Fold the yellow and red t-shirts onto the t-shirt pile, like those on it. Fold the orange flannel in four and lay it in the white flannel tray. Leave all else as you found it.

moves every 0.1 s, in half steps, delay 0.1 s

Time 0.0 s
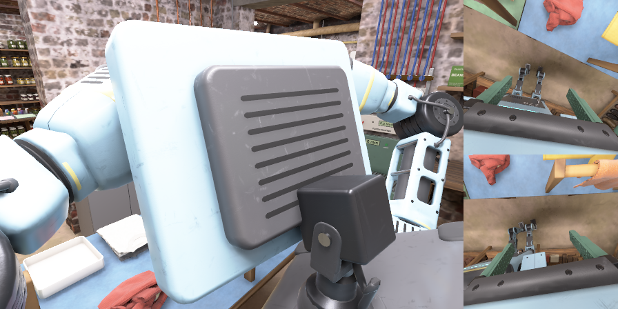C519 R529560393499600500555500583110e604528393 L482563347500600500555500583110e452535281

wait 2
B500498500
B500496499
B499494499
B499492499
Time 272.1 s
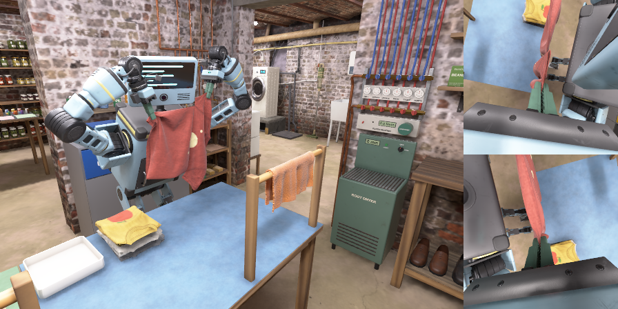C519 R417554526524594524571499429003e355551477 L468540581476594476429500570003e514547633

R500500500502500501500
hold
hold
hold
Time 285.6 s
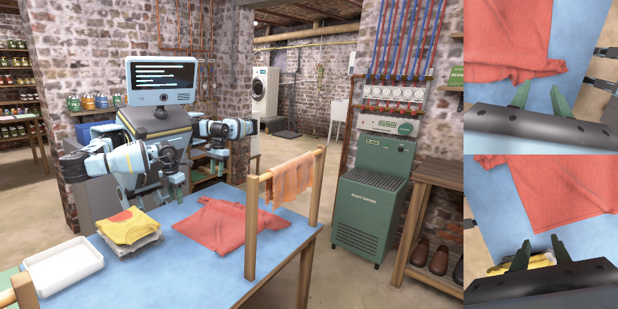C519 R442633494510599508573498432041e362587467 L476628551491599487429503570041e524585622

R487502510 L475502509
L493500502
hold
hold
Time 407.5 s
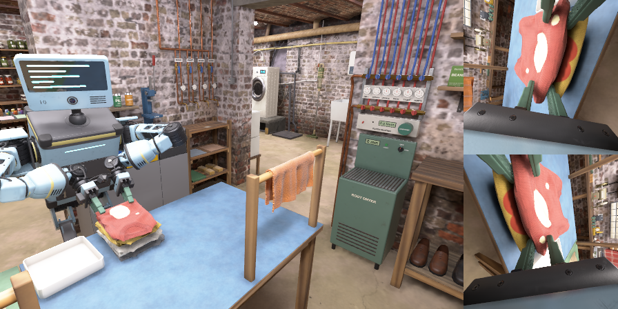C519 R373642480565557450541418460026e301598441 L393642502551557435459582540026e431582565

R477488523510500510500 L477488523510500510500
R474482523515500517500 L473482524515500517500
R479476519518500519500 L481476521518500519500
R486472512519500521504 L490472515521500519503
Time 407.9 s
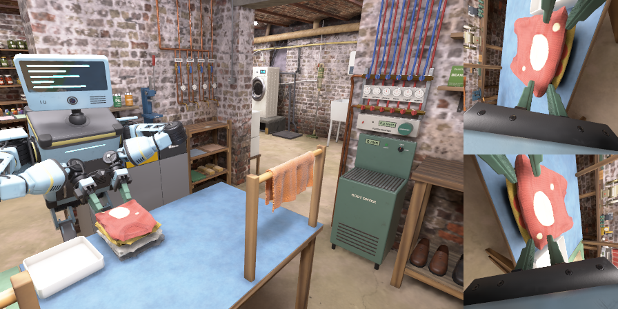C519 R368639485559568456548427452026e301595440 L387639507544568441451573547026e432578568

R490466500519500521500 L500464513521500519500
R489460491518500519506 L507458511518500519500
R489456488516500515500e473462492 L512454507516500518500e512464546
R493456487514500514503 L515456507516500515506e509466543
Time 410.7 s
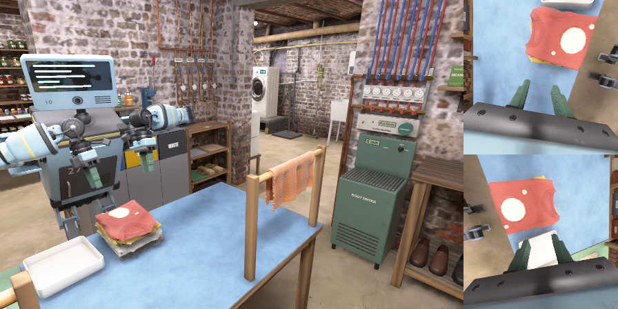C519 R380606467529595486568469433043e300577441 L415605504514595471433531567043e442565588

B514525500
B516527500
B518529500
B520531500
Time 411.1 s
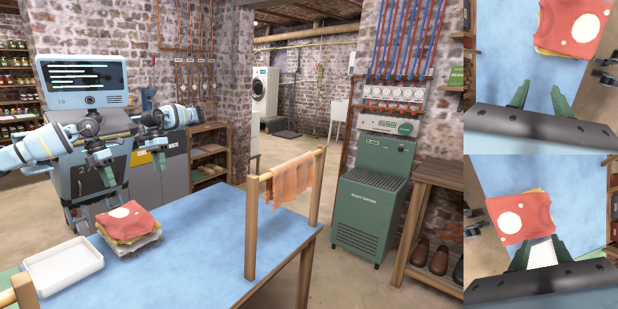C519 R394606470529595486568469433043e315577444 L429605508514595471433531567043e458565592

B520533500
B521535500
B522537500
B523537500
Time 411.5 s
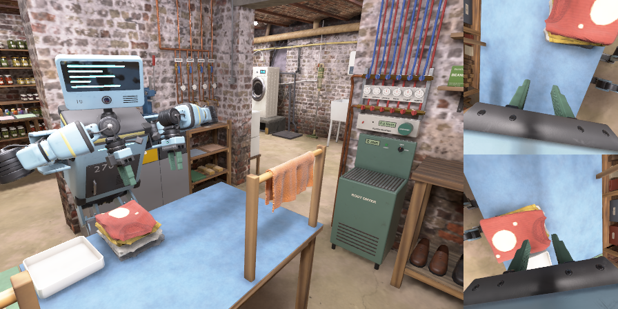C519 R412606474529595486568469433043e333577449 L446605511514595471433531567043e475565596

B523537501
B523538501
B523539500
B523538500
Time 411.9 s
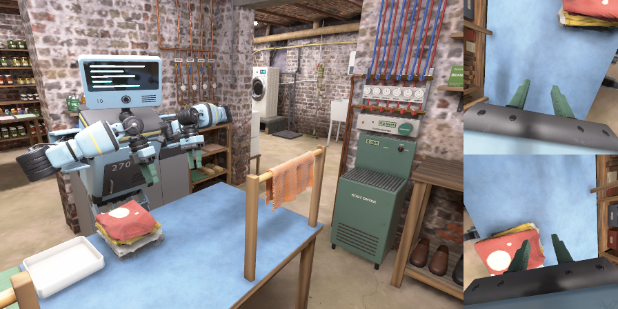C519 R429606478529595486568469433043e348577452 L463605515514595471432531567043e490565600

B523538500
B522536500
B521534500
B521533500
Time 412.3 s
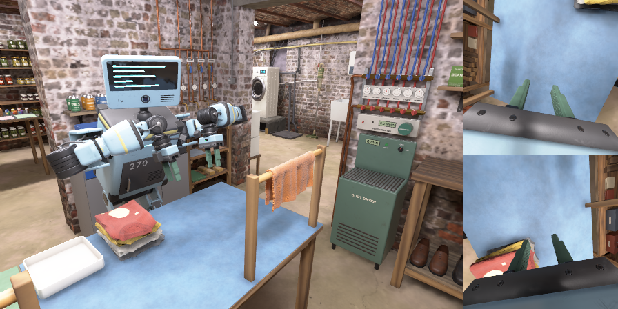C519 R448606483529595486568469433043e367577456 L482605520514595471432531567043e509565604

B520532500
B518530500
B516528500
B515525500
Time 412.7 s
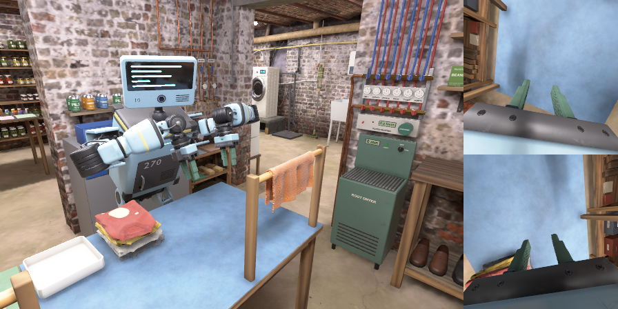C519 R464606486529595486568469433043e383577460 L499605524514595471432531567043e525565608

B513522500
B512519500
B510515500
B508512500
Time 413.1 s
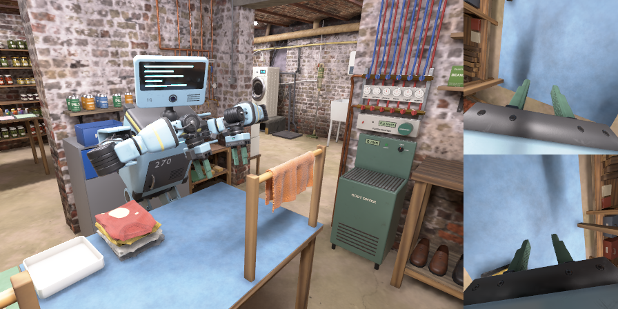C519 R476606489529595486568469433043e395577463 L510605527514595471432531567043e536565611

B505509500
B503506500
hold
hold
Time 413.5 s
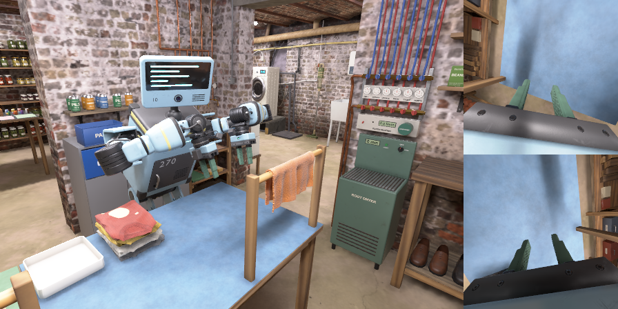C519 R481606490529595486568469433043e399577464 L515605528514595471432531567043e541565612

hold
R508484493500500497500 L508484493498500499500
R518466486497500495503 L517466488495500496503
R527448478493502492500 L528448481491498495500
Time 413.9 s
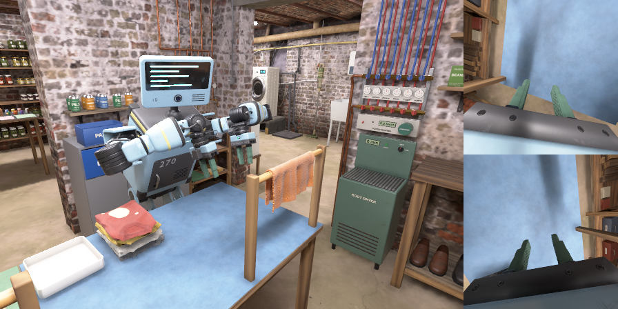C519 R481604490530594486567469433043e400577464 L515604527515594470433531567043e541564612

R532436472493502489500 L535436472488498493500
R539430467493500487500 L540430468487500490500
R540432463491500485500 L543432468487498490500e488474493
R542436460491502485500 L547436463486498492500e488476493
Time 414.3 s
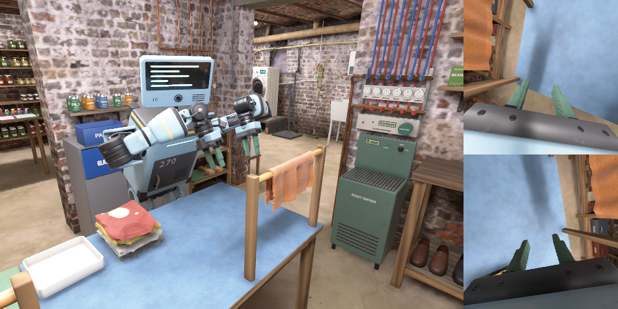C519 R489589483538590480564459435046e403570467 L524589521520590462434541563046e539559611

R546440458491502485504 L549442460486498492504
R551450451490500484500 L556450458486498489500
R555456447490500484500e517482514 L560458453486500489500
R555466444490500487500 L563468450487502490500
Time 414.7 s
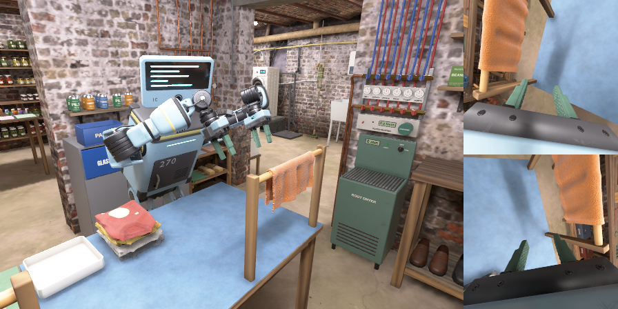C519 R500577473547584474558448438050e408565470 L535577512527584453437552557050e537557607

R556472442490498490500 L565474450490502490500
R558478439492496491500 L565478450490502490500
R555480437492496491500 L564482448492504491500e485500465
R554486435492496491500 L565486447492504491500
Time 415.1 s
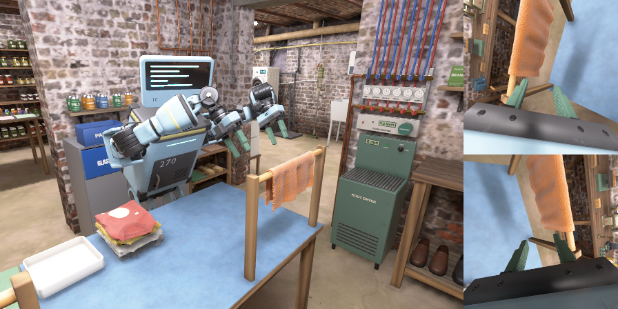C519 R512571459554579470555440442050e415564475 L550571500532578447442560554050e534557600

R554488438492496491503 L564488448492504491500
R545492449492498494500 L551494459493502492500
R531498464494498495500 L536498470
R515498481 L520498485497500498500
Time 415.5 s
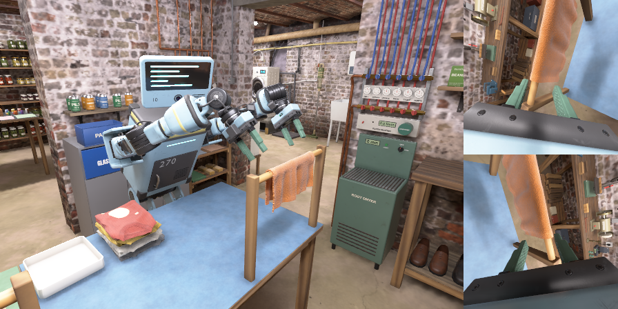C519 R522569447558574467554434447053e424563481 L562569490534574442446566553050e530559591

R503500492
hold
hold
hold
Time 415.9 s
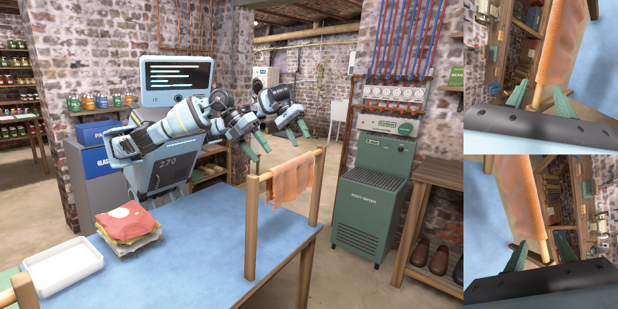C519 R523569446559573466553433448053e424564481 L563569489535573441447567552050e530559590

hold
hold
R500502500500500500497 L497502495
R501504498500502500496 L492506488
R502508497499502502500 L488510480501500498500
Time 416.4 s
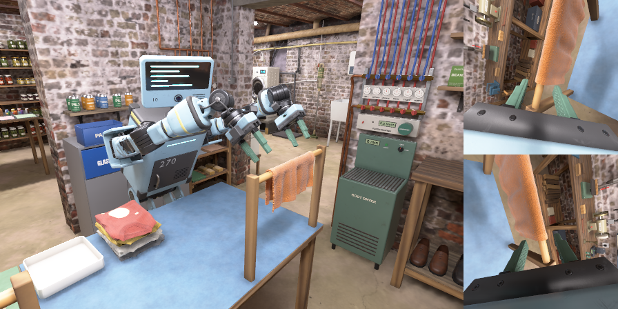C519 R523569445559573466553433447049e424564481 L563569488535573442447567552050e529559589

R504510495 L487512474501498498497
R503514492497502500500 L490516471501498498500
R506518489497502500497 L493518474502498497500
R510520487499502502500 L500520477
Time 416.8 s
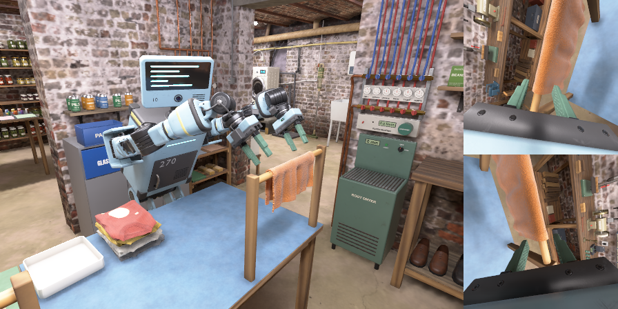C519 R524572444558573464553433448046e425565481 L561572483536574443447567553047e527560585

R513522487 L508522481500498500500
R517524485 L515524484
R518524484 L515524484
R514516486 L514518486
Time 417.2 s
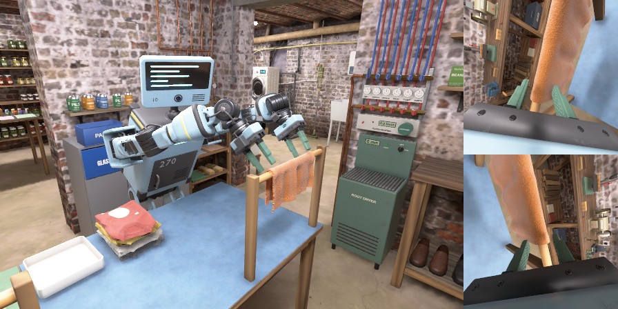C519 R528578440557574464553433448046e429567484 L563578478537574444447567552047e523563579

R509510492 L512512492
R505506497
hold
hold
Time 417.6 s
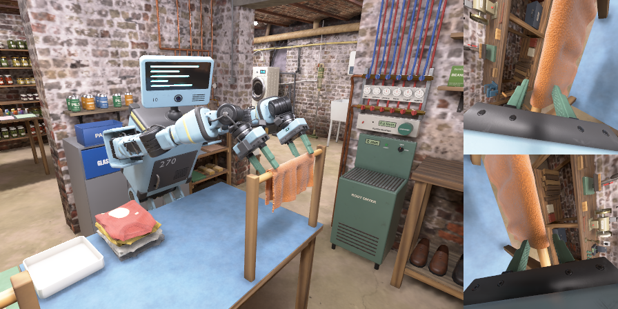C519 R529579439557574464553433448046e431567485 L565579477537574443447567552047e522564577

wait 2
L502498501
R501498498 L505498504
R503496500 L509496505
R503494502 L509496505
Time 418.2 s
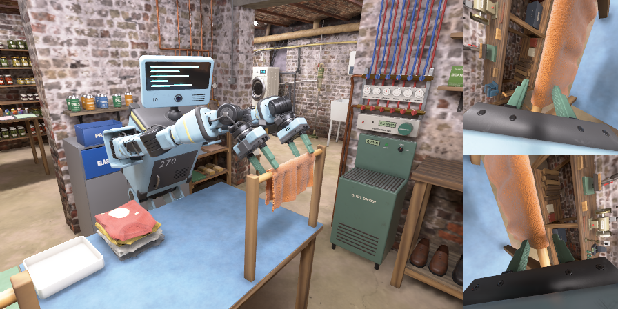C519 R529579439557574464553433448046e431567486 L565579477537574443447567552047e522564578

R502496501 L506496505
R501498498 L506498505
R501498498 L503498502
hold
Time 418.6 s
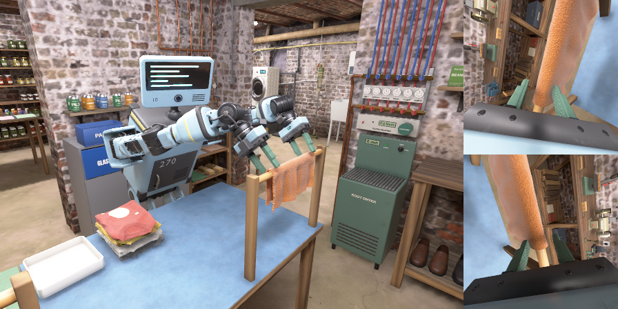C519 R529578439557574464553433448046e432567487 L567578478537574443447567552047e523564578

hold
hold
hold
hold
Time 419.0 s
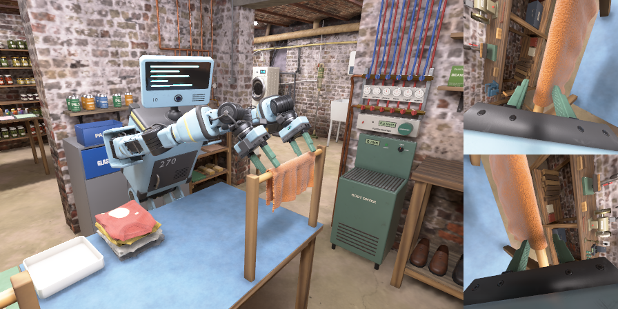C519 R529578439557574464553433448046e432567487 L567578478537574443447567552047e523564578

hold
hold
R501498498 L501500498
hold
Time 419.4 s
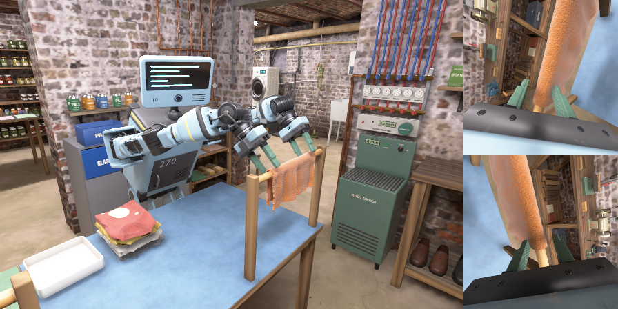C519 R529578439557574464553433448046e432566488 L567578478537574443447567552047e522564578

hold
hold
hold
hold
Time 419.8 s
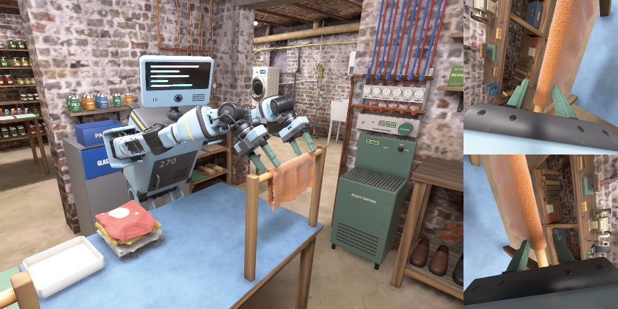C519 R530578439557574464553433448046e433566488 L567578478537574443447567552047e522564578

hold
L500498500
R501500498 L501498498
hold
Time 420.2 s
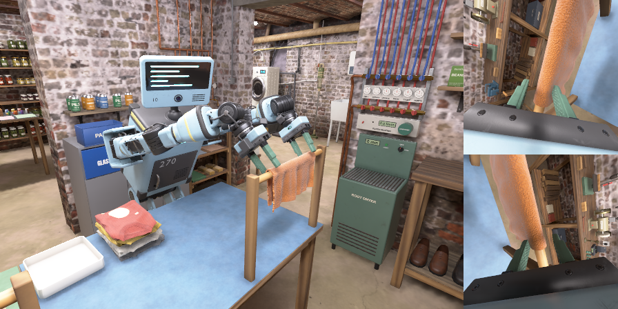C519 R530578439557574464553433448046e433566488 L567578478537574443447567552048e522564577

hold
R500498500
hold
R500500500
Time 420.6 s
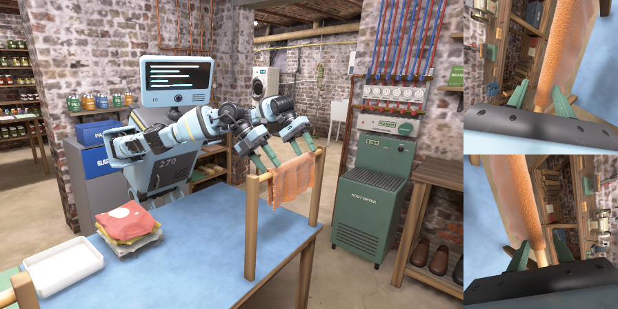C519 R530578439557574464553433448046e433566488 L567578478537574443447567552048e522564577

hold
hold
hold
R501498498 L503498500
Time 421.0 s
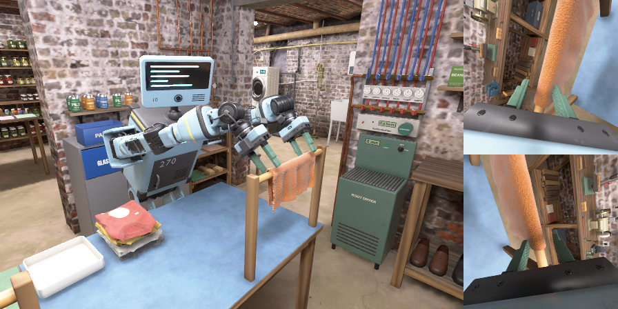C519 R530578439557574464553433448046e433566488 L567578478537574443447567552048e522564577

hold
hold
L500500500501500498497
hold
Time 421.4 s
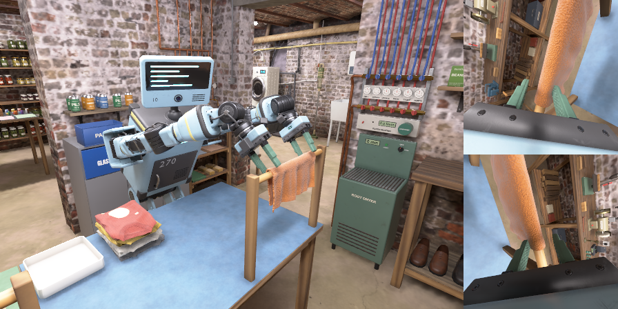C519 R530578439557574464553433448046e434566489 L567578478537574444447567552048e521564577

L501498498
hold
hold
hold
R501500498
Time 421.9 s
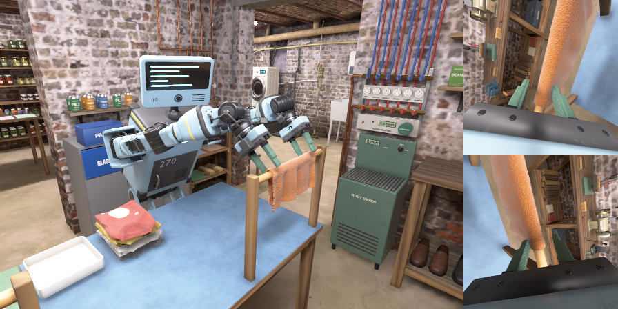C519 R530577439557574464553433448046e434566489 L567578478537574444447566553046e521564576

hold
L502496497
hold
hold
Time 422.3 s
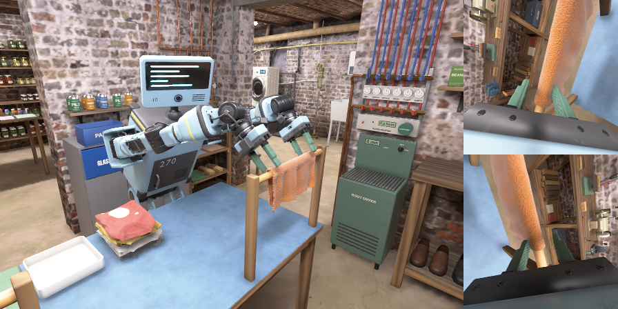C519 R530577439557574464553433448046e434566490 L567578478537574444447566553046e520564576

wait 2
R501500498
hold
R503500500
L501498498
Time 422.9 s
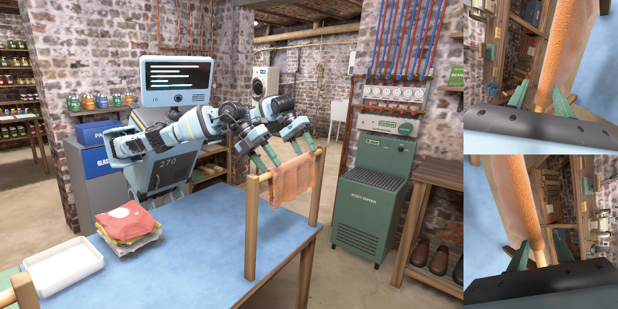C519 R530577439557574464553433448047e434565490 L567578478537574444447566553046e520564576

hold
hold
hold
hold
hold
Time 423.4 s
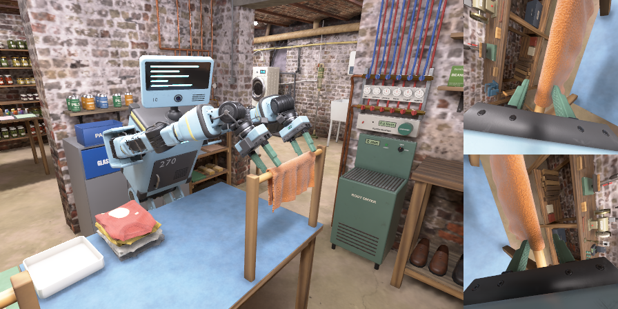C519 R530577439557574464553433448047e435565490 L567578478537574444447566553046e521564576

hold
R501500498
R502498497
hold
hold
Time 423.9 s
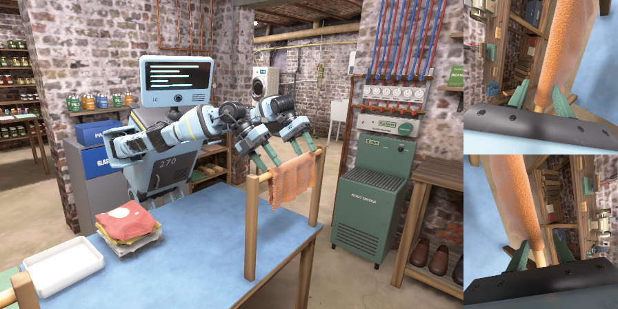C519 R530577439557574464553433448047e435565491 L567578478537574444447566553046e521564576

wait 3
R502502497
R504504495 L502500497
R508508493 L505502497
R509510492 L507504495
R510510490 L508506493
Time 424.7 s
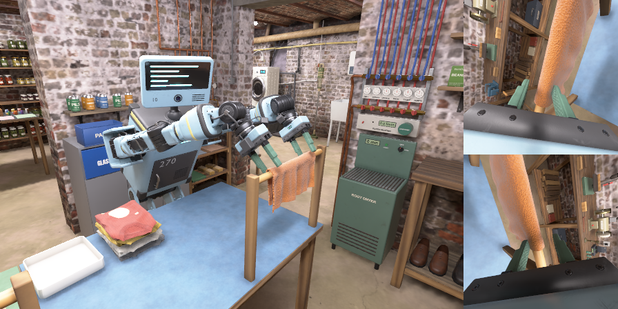C519 R530578438557574464553434447048e437565494 L567578478537574444447566553046e520564576

R512510489e526494541 L509508492
R510510490e522494533
R507506491 L508506493
R506504492
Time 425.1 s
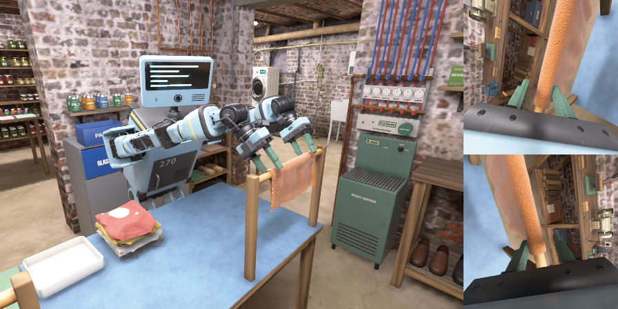C519 R531580438556574464554434447048e441564499 L567578478537574444447566553046e519564575

hold
hold
hold
hold
